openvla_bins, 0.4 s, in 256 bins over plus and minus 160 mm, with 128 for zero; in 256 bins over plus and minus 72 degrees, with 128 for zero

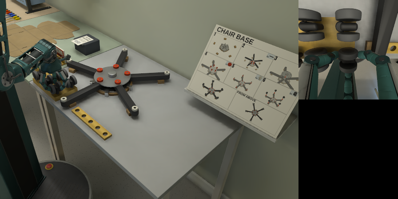R -448 -66 1336, -4 79 61, 26 60 -76, 49, tips 0 -34 152, 29 17 152, -27 15 151. Base. Camera 1640, 4 -79 -61

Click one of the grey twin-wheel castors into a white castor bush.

129 118 121 128 128 128 59 128 128 128 128 128 128 128 128 128 128 128 128
